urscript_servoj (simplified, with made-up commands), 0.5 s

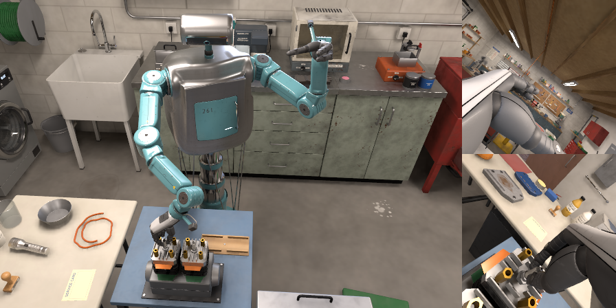R joints 76 22 -83 44 48 -101 125, 571 -357 1000, 0 -1 -100, -22 -98 1, 0, tips 13 35 125, 19 55 126, 6 45 70. L joints 74 22 -5 106 56 -68 84, 512 151 1592, 27 -96 5, -92 -28 -27, 96, tips 15 12 123, 21 -106 124, 4 -106 125. Torso joints 432. Base. Camera 1383 -418 2015, -73 28 -62, 36 93 0
right: servoj([1.3258, 0.3864, -1.4448, 0.7736, 0.8379, -1.7666, 2.1759])
right: rq_move(255)
right: set_thumb([0.013, 0.035, 0.125])
right: set_index([0.019, 0.055, 0.126])
right: set_middle([0.006, 0.045, 0.070])
left: servoj([1.2892, 0.3770, -0.0826, 1.8501, 0.9725, -1.1837, 1.4714])
left: rq_move(0)
left: set_thumb([0.015, 0.012, 0.123])
left: set_index([0.021, -0.106, 0.124])
left: set_middle([0.004, -0.106, 0.125])
set_torso([0.432])
set_base([0.000, 0.000, 0.0000])

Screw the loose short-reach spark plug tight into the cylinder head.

right: servoj([1.3250, 0.3872, -1.4445, 0.7755, 0.8387, -1.7680, 2.1766])
right: rq_move(235)
right: set_thumb([0.015, 0.030, 0.125])
right: set_index([0.017, 0.061, 0.126])
right: set_middle([0.007, 0.045, 0.069])
